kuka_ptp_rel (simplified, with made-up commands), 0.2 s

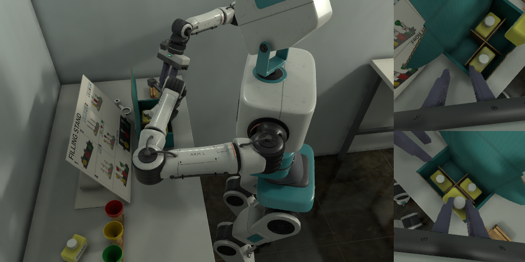R joints 94 59 -85 115 -83 71 -3, 467 -167 161, 22 37 -90, 86 -52 0, 27. L joints 89 23 -85 114 -109 87 70, 446 14 121, 34 -12 -93, -35 -94 0, 44. Torso joints 321. Base. Camera 101 872 1041, 15 -68 -71, -98 -22 0

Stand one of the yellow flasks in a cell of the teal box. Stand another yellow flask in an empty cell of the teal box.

R: PTP_REL {A1 -0.30, A2 -2.89, A3 -0.16, A4 -2.06, A5 -0.79, A6 -0.30, A7 0.83}
R: GRIP(21.5)
L: PTP_REL {A1 -0.47, A2 9.80, A3 1.47, A4 5.13, A5 1.11, A6 -1.30, A7 -4.37}
L: GRIP(52.5)
